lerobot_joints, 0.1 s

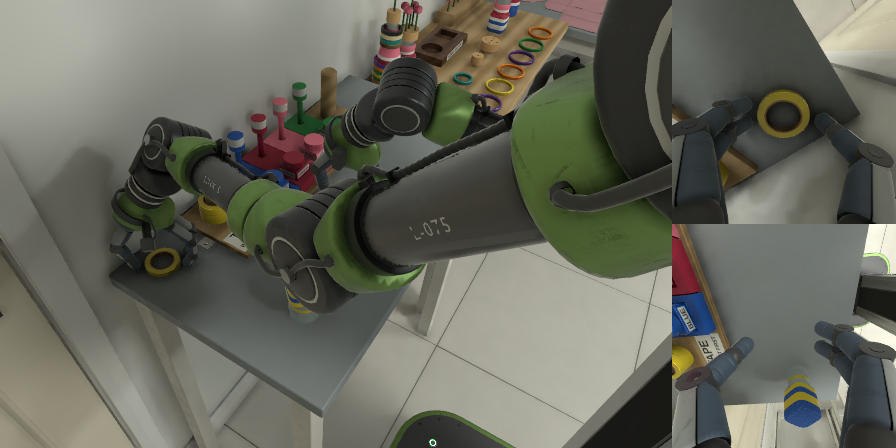R joints -23 -12 122 -16 -73 -157, 424 -106 112, 0 0 -100, -100 1 0, 66, tips 0 -42 145, 12 41 147, -12 41 147. L joints -18 31 50 -38 -65 -106, 666 98 16, 0 -1 -100, 71 70 -1, 68, tips 0 43 145, 12 -42 146, -12 -42 147. Torso joints 748. Base. Camera 144 424 689, 34 -60 -72, -85 -52 3
{"right_j1.pos": -23.2, "right_j2.pos": -12.0, "right_j3.pos": 121.8, "right_j4.pos": -15.8, "right_j5.pos": -72.6, "right_j6.pos": -156.9, "right_grip.pos": 52, "right_thumb_x.pos": 0.0, "right_thumb_y.pos": -41.9, "right_thumb_z.pos": 145.4, "right_index_x.pos": 11.5, "right_index_y.pos": 40.5, "right_index_z.pos": 146.8, "right_middle_x.pos": -11.5, "right_middle_y.pos": 40.9, "right_middle_z.pos": 146.8, "left_j1.pos": -17.7, "left_j2.pos": 31.5, "left_j3.pos": 49.8, "left_j4.pos": -38.3, "left_j5.pos": -65.5, "left_j6.pos": -106.2, "left_grip.pos": 54, "left_thumb_x.pos": 0.0, "left_thumb_y.pos": 42.9, "left_thumb_z.pos": 145.3, "left_index_x.pos": 11.5, "left_index_y.pos": -41.9, "left_index_z.pos": 146.5, "left_middle_x.pos": -11.5, "left_middle_y.pos": -41.9, "left_middle_z.pos": 146.5, "t1.pos": 748.1, "forward.pos": 0.0, "left.pos": 0.0, "turn_left.pos": 0.0}

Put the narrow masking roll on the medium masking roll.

{"right_j1.pos": -23.1, "right_j2.pos": -11.9, "right_j3.pos": 121.7, "right_j4.pos": -15.8, "right_j5.pos": -72.6, "right_j6.pos": -156.9, "right_grip.pos": 52, "right_thumb_x.pos": 0.0, "right_thumb_y.pos": -42.4, "right_thumb_z.pos": 145.4, "right_index_x.pos": 11.5, "right_index_y.pos": 40.1, "right_index_z.pos": 146.8, "right_middle_x.pos": -11.5, "right_middle_y.pos": 41.2, "right_middle_z.pos": 146.8, "left_j1.pos": -17.8, "left_j2.pos": 31.5, "left_j3.pos": 49.5, "left_j4.pos": -38.6, "left_j5.pos": -65.2, "left_j6.pos": -105.8, "left_grip.pos": 45, "left_thumb_x.pos": 0.0, "left_thumb_y.pos": 37.9, "left_thumb_z.pos": 145.3, "left_index_x.pos": 11.5, "left_index_y.pos": -36.9, "left_index_z.pos": 146.5, "left_middle_x.pos": -11.5, "left_middle_y.pos": -36.9, "left_middle_z.pos": 146.5, "t1.pos": 748.0, "forward.pos": 0.0, "left.pos": 0.0, "turn_left.pos": 0.0}
